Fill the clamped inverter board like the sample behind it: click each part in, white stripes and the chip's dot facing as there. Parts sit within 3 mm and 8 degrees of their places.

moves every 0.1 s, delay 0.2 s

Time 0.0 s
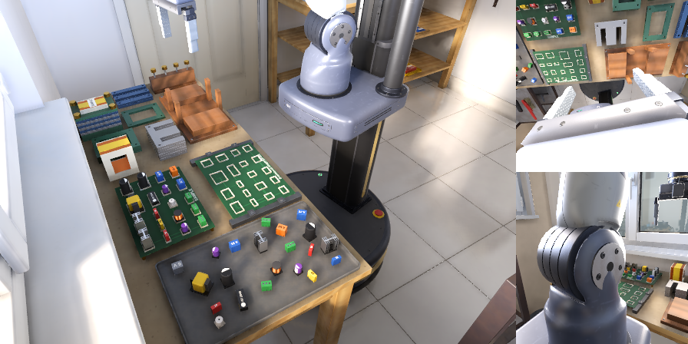C542 R451591466501600500435500576110e526507495

hold
B500503500
B501512500
B502523500
B503535500
B504545500
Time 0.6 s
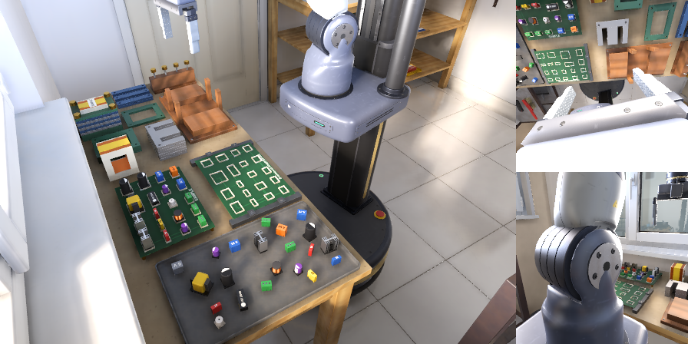C542 R452591464501600500435501576110e527507493

B505553500
B505558501
B506563501
B506565500
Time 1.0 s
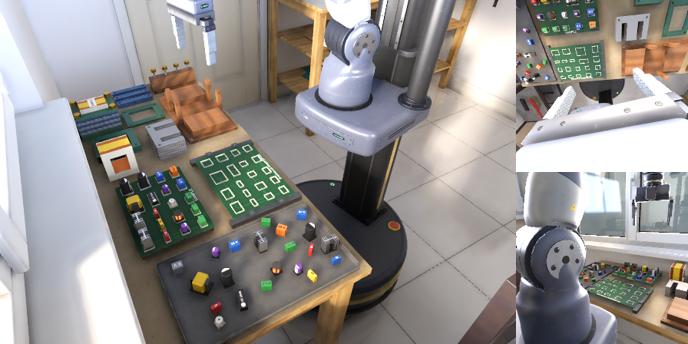C542 R464591447501600500435501576110e538507478

B506565500
B505563501
B505558501
R500500501 B505552500
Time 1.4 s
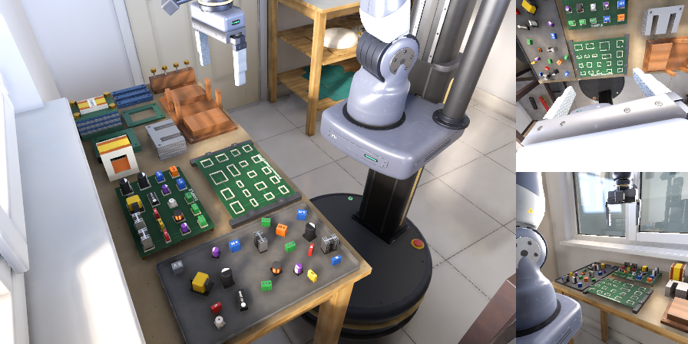C542 R481591424501600500435500576110e555507456

B504543500
B503533500
B502522500
B501511500
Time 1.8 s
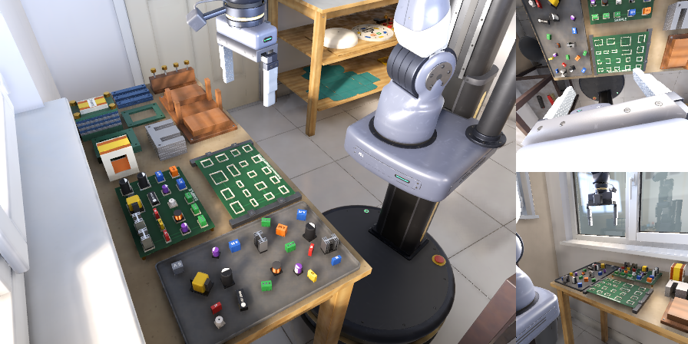C542 R494591406501600500435500576110e568507437

hold
hold
hold
hold
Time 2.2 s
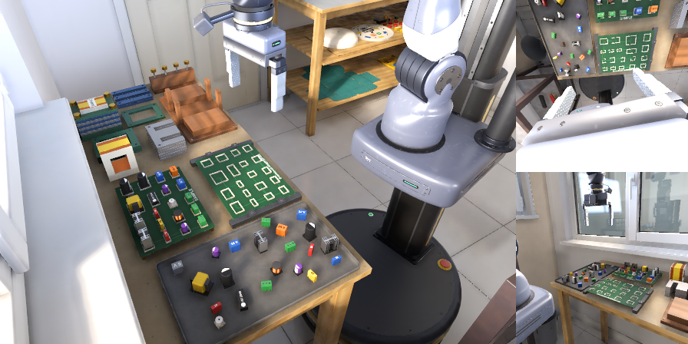C542 R496591404501600500435500576110e571507432

R504502494500502500460
R509506486500504500460
R515515474500506500460
R520525465500508500460
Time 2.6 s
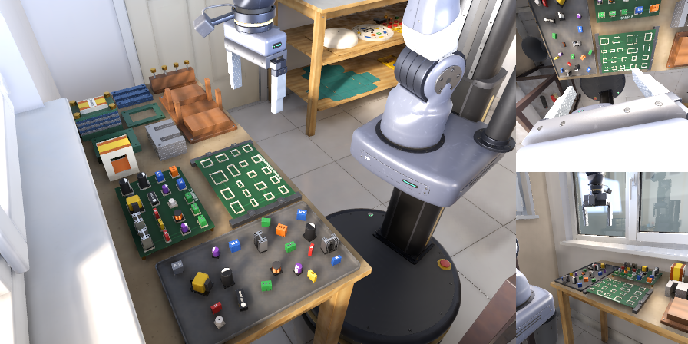C542 R498592400501600500437500578099e572507431

R521535462499510500460
R521542465499509500460
R518548470500508500460
R515552474500507500460
